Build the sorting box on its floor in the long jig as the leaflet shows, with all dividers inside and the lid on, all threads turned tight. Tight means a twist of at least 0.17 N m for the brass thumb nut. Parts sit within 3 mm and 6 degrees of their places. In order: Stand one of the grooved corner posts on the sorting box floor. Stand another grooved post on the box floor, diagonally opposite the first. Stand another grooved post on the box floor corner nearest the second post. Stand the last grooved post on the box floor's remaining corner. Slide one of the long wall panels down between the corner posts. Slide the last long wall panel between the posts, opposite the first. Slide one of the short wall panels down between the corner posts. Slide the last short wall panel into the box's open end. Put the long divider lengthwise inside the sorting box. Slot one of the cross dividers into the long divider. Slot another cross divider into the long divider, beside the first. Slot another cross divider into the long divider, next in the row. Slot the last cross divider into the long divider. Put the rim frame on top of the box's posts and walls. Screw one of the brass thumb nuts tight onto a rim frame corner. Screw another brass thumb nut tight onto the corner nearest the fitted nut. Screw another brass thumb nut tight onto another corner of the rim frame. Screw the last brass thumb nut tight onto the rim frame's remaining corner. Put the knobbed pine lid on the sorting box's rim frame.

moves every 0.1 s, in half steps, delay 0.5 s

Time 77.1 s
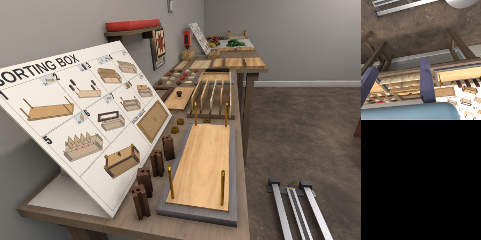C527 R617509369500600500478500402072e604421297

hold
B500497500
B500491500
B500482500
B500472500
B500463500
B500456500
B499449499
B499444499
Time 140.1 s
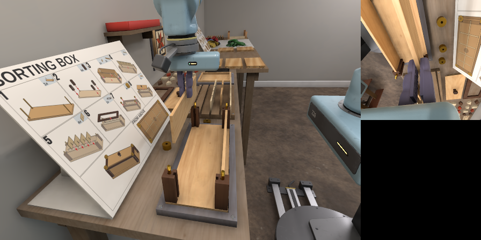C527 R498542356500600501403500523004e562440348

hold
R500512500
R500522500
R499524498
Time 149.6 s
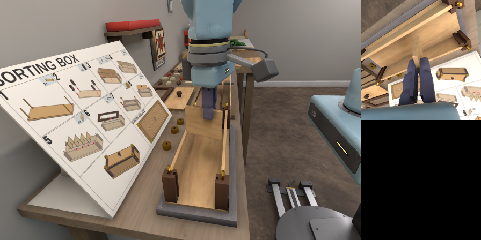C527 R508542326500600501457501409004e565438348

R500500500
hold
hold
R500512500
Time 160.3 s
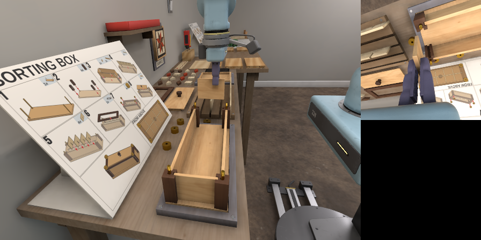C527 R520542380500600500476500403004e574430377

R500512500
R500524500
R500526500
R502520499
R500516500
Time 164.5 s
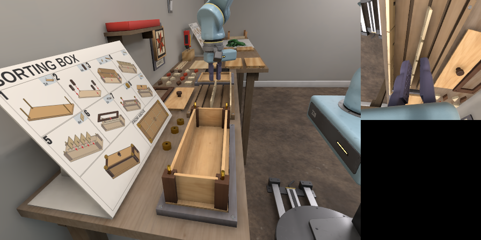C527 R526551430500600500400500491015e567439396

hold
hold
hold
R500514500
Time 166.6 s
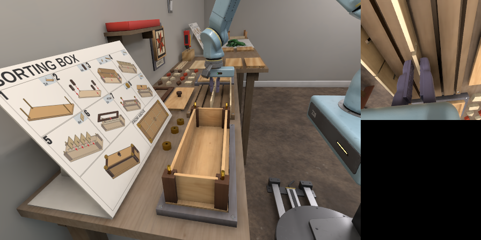C527 R529569442500600501403499523004e558450406

R500484500500500500500
R500480500
R500472500
R500456500
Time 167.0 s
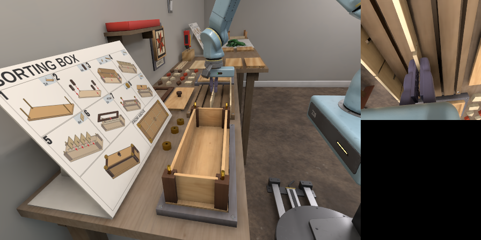C527 R529569442500600501403500523003e559450406

R499434496
R499414488
R495420466
R486448433
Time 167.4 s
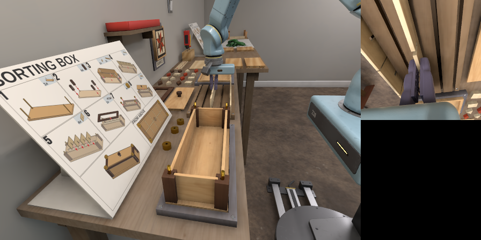C527 R529565442500600501403500522003e560447404

R479474410
R478490400
R480498398
R479500396
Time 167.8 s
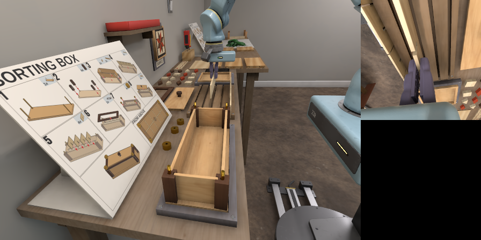C527 R528549440499600501403499523003e567438396

R478500398
R478500400
R478500400
R480500400
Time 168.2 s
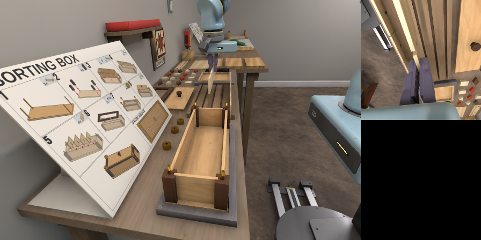C527 R524544421499600501403499523003e569434383

R480500398
R478500398
R478502398
R480502400
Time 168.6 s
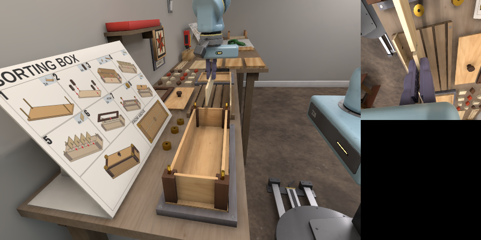C527 R519544398499600501403499523003e569433370

R480500398
R479498402499500498500
R483502416
R488506441
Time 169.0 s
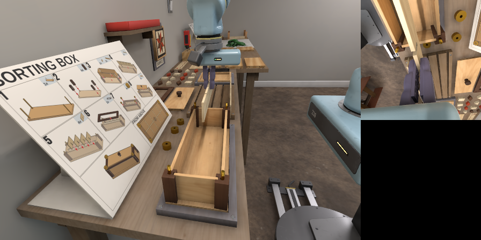C527 R514544376499600501403499523003e568433359

R493506467
R496504487
hold
hold
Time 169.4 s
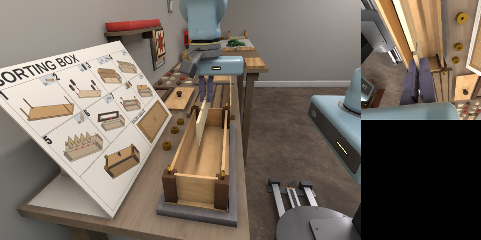C527 R510544354500600501403500523003e568436347

hold
R502510499
R502522499
R500526500
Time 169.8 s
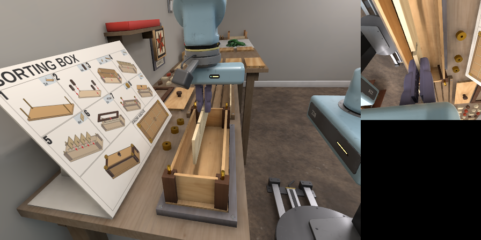C527 R508545347500600501403500523003e567437345

R500522500
R500516500499500502500
R500512500
hold
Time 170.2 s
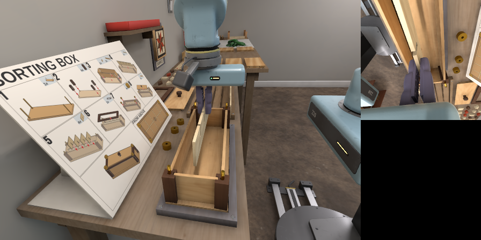C527 R509548347500600501403500523003e566438345

R500502500
hold
hold
R500516500
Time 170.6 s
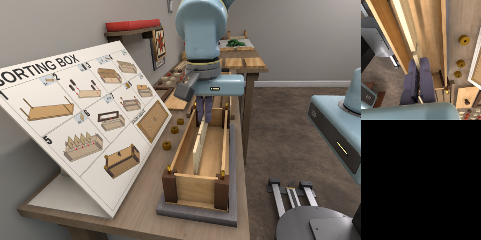C527 R509552347499600500403499523003e564440345

R500530500e480516503
R500538500e476520503
R500538500e477520500
R499538498e477520498
R498536501e479520500
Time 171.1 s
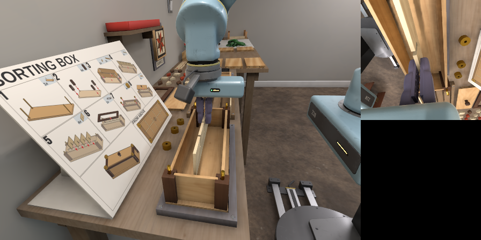C527 R509553347499600500403499523003e563440345

R500526500
R502516499
hold
R500502500
